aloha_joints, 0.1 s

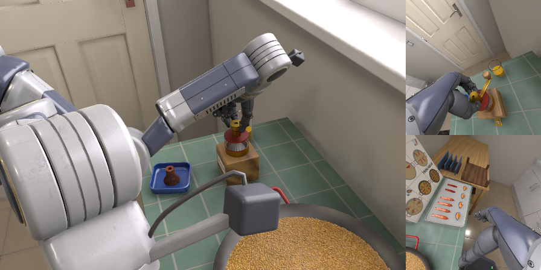R joints -55 83 65 108 -97 -87 44, 459 -256 279, 25 18 -95, -2 -98 -19, 96, tips 15 -12 123, 21 106 124, 4 106 125, -13 107 122, -28 104 102. L joints -11 58 30 58 -67 -115 89, 539 347 152, 0 1 -100, 51 -86 -1, 19, tips 16 -31 123, 23 -65 125, 5 -66 125, -10 -40 62, -21 -39 56. Torso joints 571. Base. Camera 481 -351 633, -3 81 -58, 100 -3 -8
[-0.189, 1.016, 0.524, 1.016, -1.176, -2.002, 1.547, 0.20, 0.016, -0.031, 0.123, 0.023, -0.065, 0.125, 0.005, -0.066, 0.125, -0.010, -0.040, 0.062, -0.021, -0.039, 0.056, -0.952, 1.444, 1.143, 1.880, -1.699, -1.522, 0.769, 1.00, 0.015, -0.012, 0.123, 0.021, 0.106, 0.124, 0.004, 0.106, 0.125, -0.013, 0.107, 0.122, -0.028, 0.104, 0.102, 0.571, 0.000, 0.000, 0.000]

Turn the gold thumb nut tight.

[-0.277, 0.955, 0.602, 1.181, -1.210, -1.874, 1.286, 0.04, 0.018, -0.059, 0.112, 0.022, -0.049, 0.120, 0.005, -0.050, 0.119, -0.010, -0.040, 0.060, -0.020, -0.039, 0.055, -0.950, 1.446, 1.142, 1.879, -1.700, -1.523, 0.768, 1.00, 0.015, -0.012, 0.123, 0.021, 0.106, 0.124, 0.004, 0.106, 0.125, -0.013, 0.107, 0.122, -0.028, 0.104, 0.102, 0.571, 0.000, 0.000, 0.000]
